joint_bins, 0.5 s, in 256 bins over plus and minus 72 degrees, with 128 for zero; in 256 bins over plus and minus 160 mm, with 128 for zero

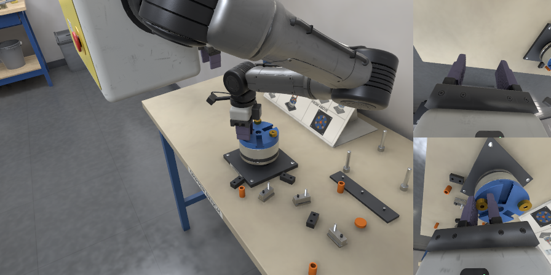R joints 59 11 -111 110 51 -79 -24, 274 28 136, 0 0 -100, 73 68 0, 22. L joints 48 74 -79 124 64 -73 50, 350 358 229, 0 0 -100, -6 -100 0, 60. Torso joints 598. Base. Camera -140 -662 698, 32 75 -58, 88 -46 -11

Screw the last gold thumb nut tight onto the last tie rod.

108 133 150 128 117 111 214 0 128 128 128 128 128 128 128 164 128 128 128 128
